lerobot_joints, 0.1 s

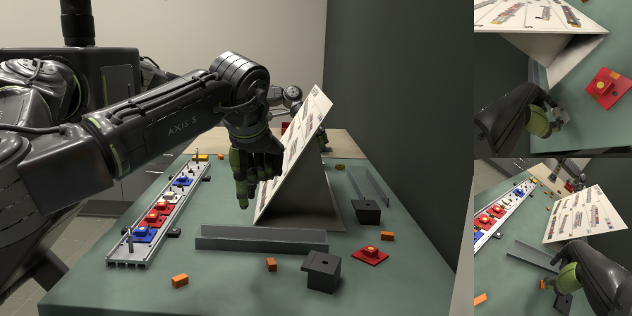R joints 66 64 -54 114 105 -76 -33, 398 -202 129, 0 -1 -100, 18 98 -1, 15, tips 15 25 124, 15 68 125, 7 43 74, -10 40 66, -21 39 60. L joints 59 61 -56 62 112 -66 -97, 562 436 20, 37 7 -93, -22 98 -1, 17, tips 14 -25 124, 15 -69 125, 7 -44 74, -10 -41 66, -21 -39 60. Torso joints 377. Base. Camera 454 -801 368, -12 95 -28, 99 12 0
{"right_j1.pos": 65.5, "right_j2.pos": 63.6, "right_j3.pos": -53.8, "right_j4.pos": 114.3, "right_j5.pos": 105.2, "right_j6.pos": -76.2, "right_j7.pos": -32.6, "right_grip.pos": 16, "right_thumb_x.pos": 15.2, "right_thumb_y.pos": 25.4, "right_thumb_z.pos": 124.2, "right_index_x.pos": 15.4, "right_index_y.pos": 68.3, "right_index_z.pos": 125.2, "right_middle_x.pos": 6.6, "right_middle_y.pos": 43.2, "right_middle_z.pos": 74.0, "right_ring_x.pos": -9.6, "right_ring_y.pos": 39.9, "right_ring_z.pos": 65.5, "right_little_x.pos": -21.3, "right_little_y.pos": 38.9, "right_little_z.pos": 59.6, "left_j1.pos": 59.0, "left_j2.pos": 61.0, "left_j3.pos": -55.9, "left_j4.pos": 61.7, "left_j5.pos": 111.5, "left_j6.pos": -66.0, "left_j7.pos": -97.1, "left_grip.pos": 17, "left_thumb_x.pos": 14.1, "left_thumb_y.pos": -24.5, "left_thumb_z.pos": 124.2, "left_index_x.pos": 15.0, "left_index_y.pos": -68.5, "left_index_z.pos": 125.3, "left_middle_x.pos": 6.5, "left_middle_y.pos": -43.7, "left_middle_z.pos": 74.3, "left_ring_x.pos": -10.3, "left_ring_y.pos": -40.5, "left_ring_z.pos": 66.3, "left_little_x.pos": -21.1, "left_little_y.pos": -39.0, "left_little_z.pos": 59.9, "t1.pos": 377.5, "forward.pos": 0.0, "left.pos": 0.0, "turn_left.pos": 0.0}

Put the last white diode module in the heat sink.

{"right_j1.pos": 65.5, "right_j2.pos": 63.5, "right_j3.pos": -53.8, "right_j4.pos": 114.2, "right_j5.pos": 105.2, "right_j6.pos": -76.2, "right_j7.pos": -32.6, "right_grip.pos": 16, "right_thumb_x.pos": 15.3, "right_thumb_y.pos": 25.6, "right_thumb_z.pos": 124.1, "right_index_x.pos": 15.3, "right_index_y.pos": 68.1, "right_index_z.pos": 125.2, "right_middle_x.pos": 6.5, "right_middle_y.pos": 43.5, "right_middle_z.pos": 73.6, "right_ring_x.pos": -9.6, "right_ring_y.pos": 39.9, "right_ring_z.pos": 65.7, "right_little_x.pos": -21.3, "right_little_y.pos": 39.0, "right_little_z.pos": 60.0, "left_j1.pos": 58.9, "left_j2.pos": 61.1, "left_j3.pos": -55.9, "left_j4.pos": 61.7, "left_j5.pos": 111.5, "left_j6.pos": -65.8, "left_j7.pos": -96.0, "left_grip.pos": 12, "left_thumb_x.pos": 15.1, "left_thumb_y.pos": -29.5, "left_thumb_z.pos": 124.2, "left_index_x.pos": 14.9, "left_index_y.pos": -63.5, "left_index_z.pos": 125.3, "left_middle_x.pos": 6.3, "left_middle_y.pos": -43.4, "left_middle_z.pos": 74.1, "left_ring_x.pos": -10.3, "left_ring_y.pos": -40.4, "left_ring_z.pos": 65.9, "left_little_x.pos": -20.7, "left_little_y.pos": -39.1, "left_little_z.pos": 60.0, "t1.pos": 377.4, "forward.pos": 0.1, "left.pos": 0.1, "turn_left.pos": 0.0}
